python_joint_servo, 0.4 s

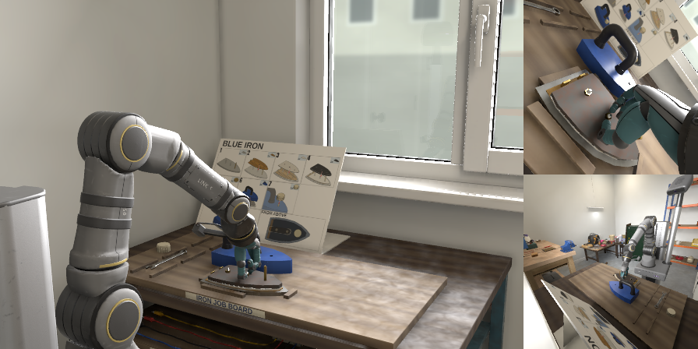R joints 10 3 -1 123 21 20 -29, 477 -44 37, -2 0 -100, 100 1 -2, 8, tips 14 24 91, 15 54 92, 6 36 62. Torso joints 422. Base. Camera -578 -574 498, 89 42 -19, 42 -91 -1
arm.servo_j([0.167, 0.060, -0.020, 2.140, 0.367, 0.346, -0.508])
arm.gripper.move(0.008)
arm.move_thumb(0.014, 0.024, 0.091)
arm.move_index(0.015, 0.054, 0.092)
arm.move_middle(0.006, 0.036, 0.062)
torso.move(0.422)
base.move(0.000, 0.000, 0.000)

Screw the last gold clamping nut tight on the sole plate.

arm.servo_j([0.394, 0.286, 0.053, 1.856, 0.772, 0.920, -1.674])
arm.move_thumb(0.014, 0.025, 0.091)
